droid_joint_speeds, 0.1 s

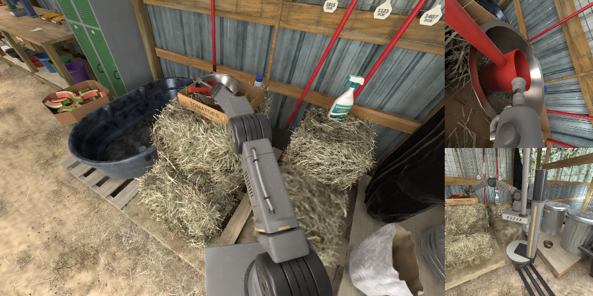R joints -7 62 -1 49 134 -1 -22, 887 95 857, 93 9 -37, 38 -31 87, 40. Torso joints 439. Base. Head -6 48. Camera 18 144 1362, 66 -7 -74, -10 -99 0

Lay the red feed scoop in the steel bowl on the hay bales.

[0.34, -0.73, 0.68, 0.88, -0.32, -0.36, -0.19, 0.00, 0.000, 0.000, 0.000, 0.00, 0.00, 0.00]
